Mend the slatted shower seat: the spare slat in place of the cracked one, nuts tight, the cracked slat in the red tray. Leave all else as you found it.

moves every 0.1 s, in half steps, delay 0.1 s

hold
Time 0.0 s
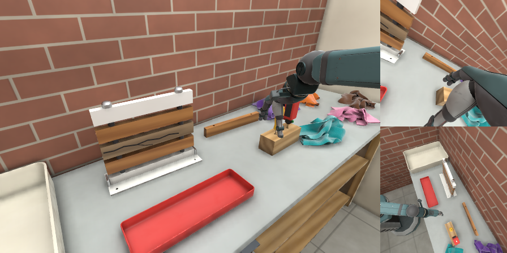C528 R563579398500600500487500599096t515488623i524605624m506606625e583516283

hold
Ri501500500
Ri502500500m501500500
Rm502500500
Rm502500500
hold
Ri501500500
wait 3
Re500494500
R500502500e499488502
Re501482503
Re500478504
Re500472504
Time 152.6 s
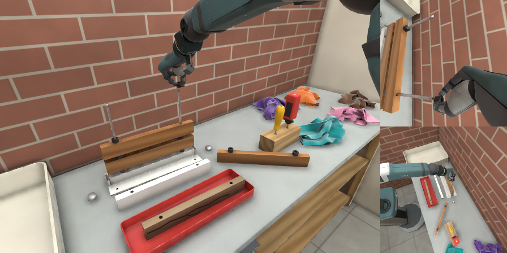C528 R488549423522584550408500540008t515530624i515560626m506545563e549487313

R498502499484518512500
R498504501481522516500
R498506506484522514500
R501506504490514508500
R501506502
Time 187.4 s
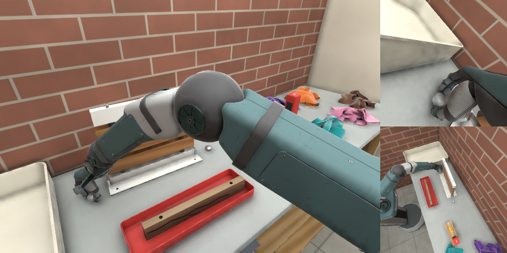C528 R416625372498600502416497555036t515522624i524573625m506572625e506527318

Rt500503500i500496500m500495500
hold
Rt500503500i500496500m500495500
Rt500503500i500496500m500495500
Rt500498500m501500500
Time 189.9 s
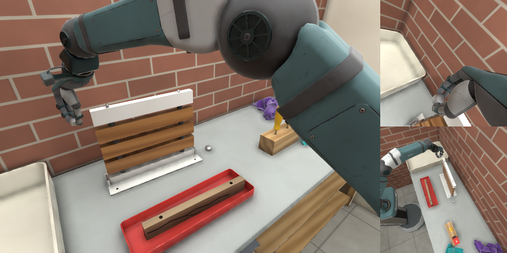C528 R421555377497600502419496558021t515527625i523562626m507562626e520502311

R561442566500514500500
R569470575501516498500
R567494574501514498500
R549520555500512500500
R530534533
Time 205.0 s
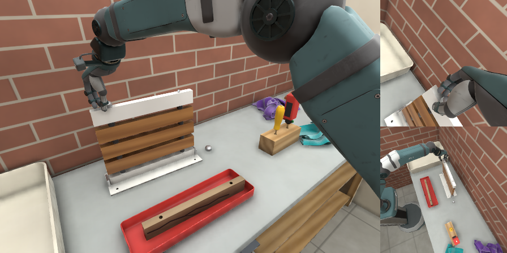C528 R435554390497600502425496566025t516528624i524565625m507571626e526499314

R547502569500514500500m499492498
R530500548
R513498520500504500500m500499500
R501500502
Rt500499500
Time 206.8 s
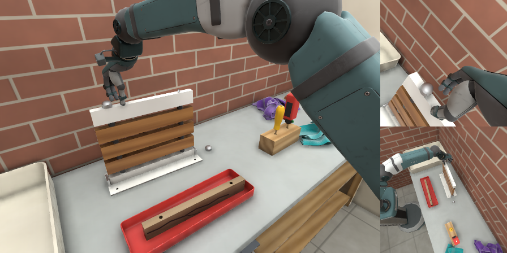C528 R443554401497600502430497572039t515519624i524573625m506573625e529500318

hold
R497500495503494497500
R491500489508484494500
R484500483513476491500
R481500480515472490500
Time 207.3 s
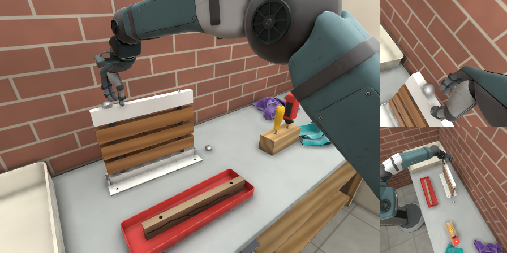C528 R442554400500600506425496567039t515520624i524573625m506573625e529500318

R481500478517472490500
R483500479517472490500
R483502479516472488500
R483502481516472488500
R486502484513478491500
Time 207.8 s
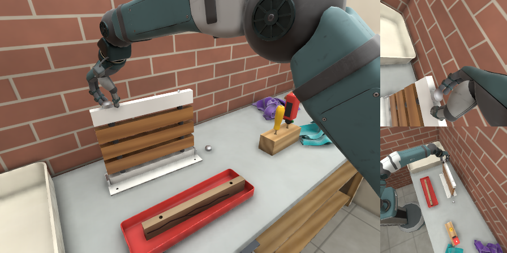C528 R437554395506597521411496545039t515520624i524573625m506573625e527499315

hold
hold
hold
Rt500505500i500495500m500495500
hold
Rt500505500i500495500m500495500
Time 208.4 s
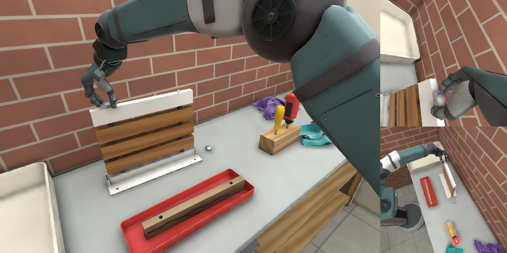C528 R436554394507596526408497538034t515522624i524571625m506571625e527499314

Rt500505500i500495500m500495500
Rt500504500i500495500m500495500
Rt500504500i500495500m500495500
R500500500t500499500i500499500m500495500
Rt500507498i500496499m500498499
Rt501520494i499490497m499493496
Rt503531489i498484495m499488494
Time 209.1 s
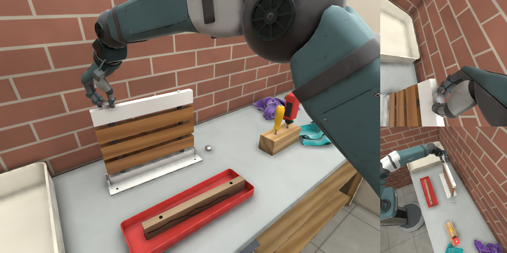C528 R436554394507596526408497538023t515527624i524566626m506564625e527499314

R500500500498502499500t503532488i498483494m499487494
R499500502491512504500t503532487i498482493m500486494
R499500502483524510500
R499498504478530513500
R499498504478532513500i497483494
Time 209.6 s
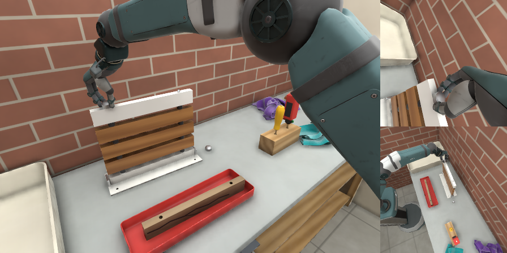C528 R436554394505598517413496549020t514529624i524565625m507563625e527500315

R501498504480532513500
R501498502481532516500
R503498503481534517500t508531487
R503500505483534518500
R505500505483534518500
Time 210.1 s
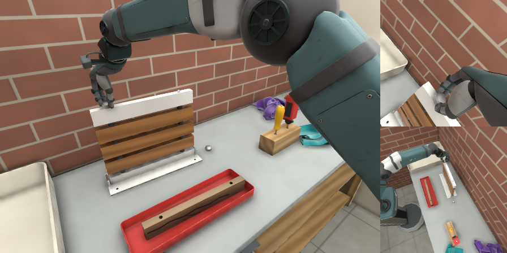C528 R436554394494600499431497572019t510530624i524563625m507564625e527500316

R505500504484532520500t512531487i498486495m498485493
R505500504486532521500
R504500501488530522500t514531488
R501500502492520514500
hold
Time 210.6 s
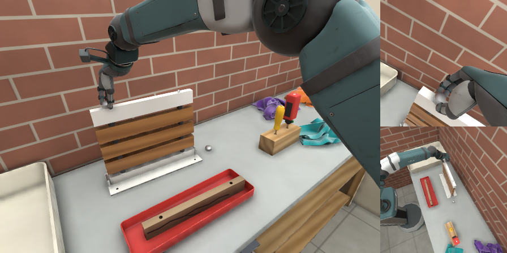C528 R437554394476597491453497588018t509531623i525563625m506564624e530497315

Rt516530488i496484494
hold
Rt513523492i497488496m499488496
Rt504508498i500496499m500496499
Rt499499500i501501500m500501500
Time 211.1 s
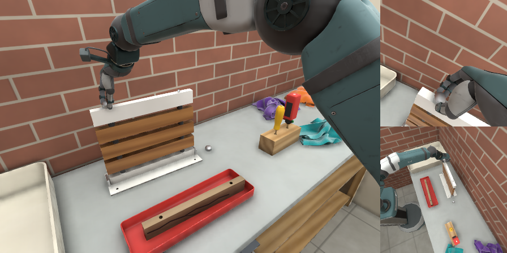C528 R437554394475596490454497589019t510530623i524563625m506563625e530497314

Rt499497500i500503500m500503500
R500500500t500496500i500505500m500505500
Rt504491500i499510500m500511500
Rt506491501i499508500m501508501
Rt505495501m500504501
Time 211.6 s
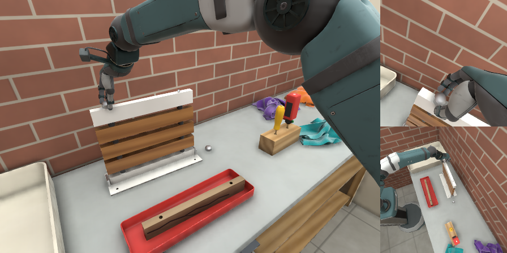C528 R436554394475596491454497589035t510522624i524571626m506572625e530497314

Rt503499501i500501500
hold
Rt501501500
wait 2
R504470501t500498500i500502500m500502500
R509444505
R529448516501502498500
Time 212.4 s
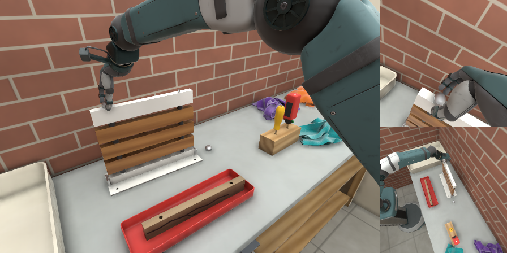C528 R437552394475596491454497589040t515520625i524574626m506574626e530497314

R553474527501506496500
R576492542503508497500
R593498548504510495500
R602500553504510495500
R605500556502512494500
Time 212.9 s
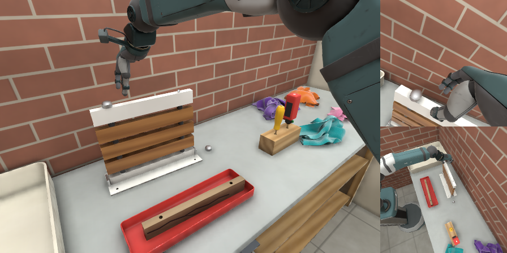C528 R451545402477597494459496591043t515518625i524576626m506576626e537493314

R605500556502512494500
R605502556502512492500
R605504556504510493500
R604506558504512493500
R603510555502512494500
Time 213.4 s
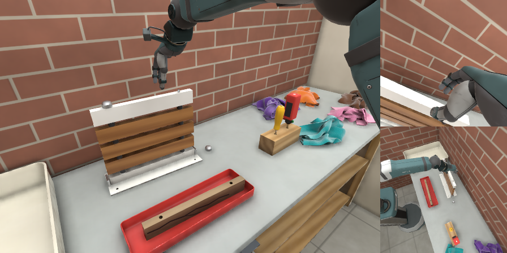C528 R477546416481598498468496595043t515518625i524576626m506576626e546490316

R603516555502512494500
R601526555502512494500
R599536554502510494500
R585558546502508492500
R569578536502504494500
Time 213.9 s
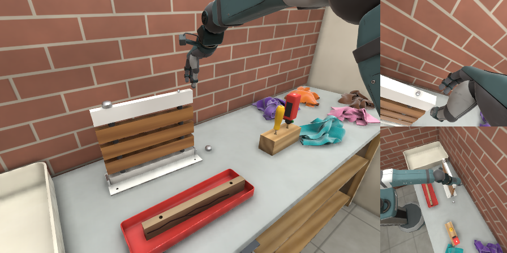C528 R502551430486599501478496597043t515518625i524576626m506576626e553490320

R547598523502500494500
R533606517502498494500
R523614513502496494500
R518614509502496494500
R511614505502494494500
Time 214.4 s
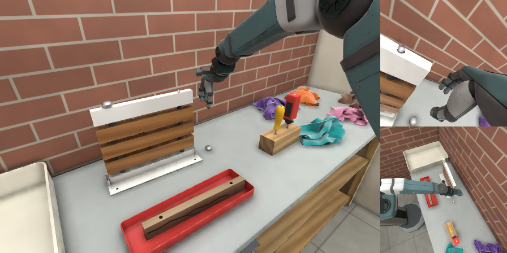C528 R514575436492600503478496597043t515518625i524576626m506576626e554496328

R507614504502494494500
R505614504500492494500
R503614503500492494500
R501604502501494496500
R500590500501496496500
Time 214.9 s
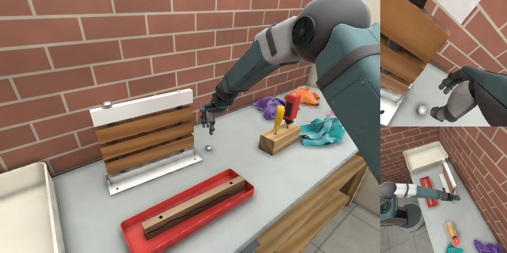C528 R516605437497600502472497596043t515518625i524576626m506576626e552506338

R501554498
hold
R500500500502500501500
R500498500
hold
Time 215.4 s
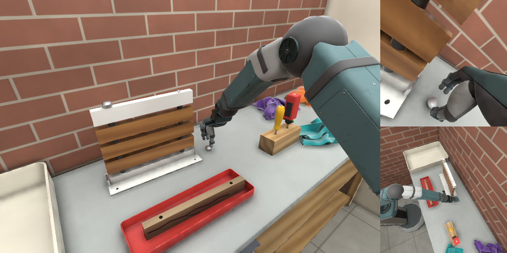C528 R516617437499600503470497595043t515518625i524576626m506576626e550512342

R500502500t501502500i500499500m500499500
R499518502t501506499i499497499m500497499
R499534502t500501500i500499500m500499500
R499540502t500500501i500499500m500499500
R500534500t500499500
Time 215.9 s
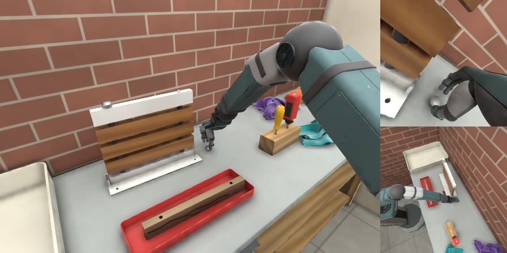C528 R516622437499600503470497595039t515521624i524574625m506574625e550514343

R500520500
hold
hold
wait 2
Rt500504500i500495500m500495500
hold
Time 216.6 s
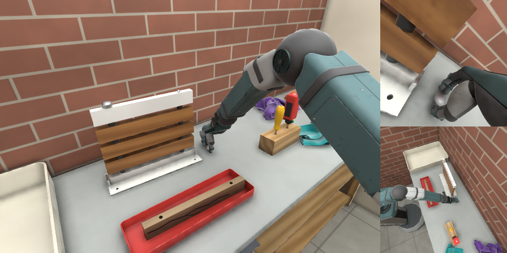C528 R516625437499600503470496595038t515521624i524574625m506574625e549517345

Rt500504500i500495500m500495500
Rt500503500i500495500m500495500
Rt500503500i500495500m500495500
Rt500504500i500495500m500495500
Rt500504500i500495500m500495500
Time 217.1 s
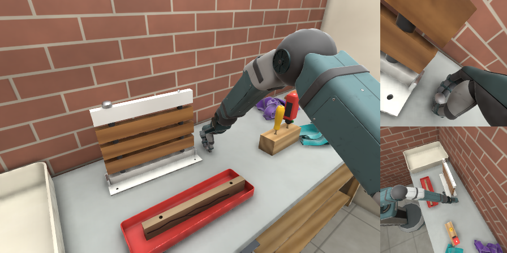C528 R516625437499600503470496595025t515526624i524565625m506565626e549517345

Rt500499500i500497500m500499500
Rt500503499i499499499m500498499
Rt500508498i499498499m500497498
R500496500t501512498i499497499m500495498
R500470500t501511498i500496499
